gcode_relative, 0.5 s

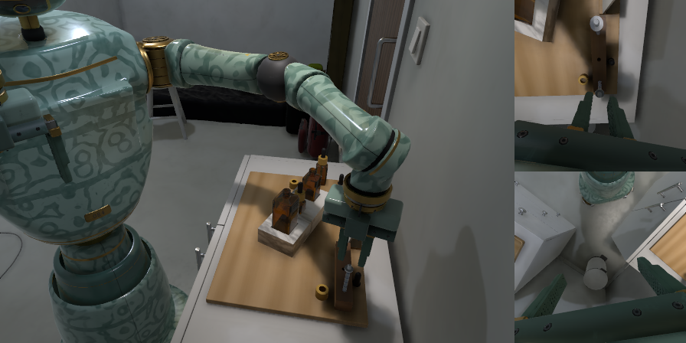R 390 -131 314, 0 0 -100, 0 100 0, 110. L 662 264 135, 0 0 -100, 91 41 0, 24. Base. Camera 881 -142 600, -62 54 -56, 66 76 0

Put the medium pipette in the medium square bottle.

T2 G91 G1 X-0.4 Y-1.4 Z-19.2 A0.0 B0.0 C0.0 S0.0
